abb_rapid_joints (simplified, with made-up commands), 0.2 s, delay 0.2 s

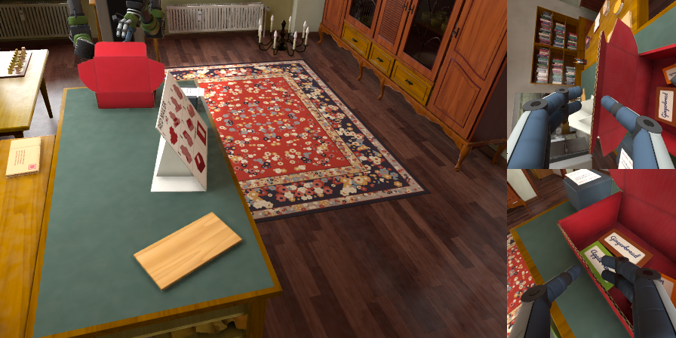R joints -3 14 92 63 -101 41, 602 -30 68, 49 60 -64, 76 -65 -3, 27, tips 0 -23 145, 12 22 147, -12 22 146. L joints -20 22 118 8 -108 2, 647 -41 280, 84 -43 -32, -32 6 -94, 27, tips 0 23 145, 12 -21 146, -12 -21 146. Torso joints 566. Base. Camera 2459 -90 942, -74 29 -61, 32 95 6
T_ROB_R: MoveAbsJ [-3.5,13.7,92.0,63.0,-100.9,41.5], v10, fine, tool0;
T_ROB_R: g_MoveTo 27.5;
T_ROB_R: Set_thumb [0.0,-22.6,145.4];
T_ROB_R: Set_index [11.5,22.4,146.6];
T_ROB_R: Set_middle [-11.5,21.5,146.4];
T_ROB_L: MoveAbsJ [-20.4,22.3,118.0,8.2,-108.5,1.5], v10, fine, tool0;
T_ROB_L: g_MoveTo 26.9;
T_ROB_L: Set_thumb [0.0,22.7,145.5];
T_ROB_L: Set_index [11.5,-21.1,146.3];
T_ROB_L: Set_middle [-11.5,-21.4,146.4];
Set_torso [566.2];
Set_base [0.0,0.0,0.0];

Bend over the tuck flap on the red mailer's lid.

T_ROB_R: MoveAbsJ [-5.0,10.4,96.7,61.6,-96.1,46.3], v100, fine, tool0;
T_ROB_R: g_MoveTo 27.6;
T_ROB_R: Set_thumb [0.0,-22.9,145.5];
T_ROB_R: Set_index [11.5,22.8,146.7];
T_ROB_R: Set_middle [-11.5,21.9,146.5];
T_ROB_L: MoveAbsJ [-20.0,23.2,112.7,8.1,-104.0,0.7], v150, fine, tool0;
T_ROB_L: Set_thumb [0.0,22.5,145.4];
T_ROB_L: Set_index [11.5,-21.0,146.3];
T_ROB_L: Set_middle [-11.5,-22.1,146.5];
Set_base [-0.1,0.0,0.0];
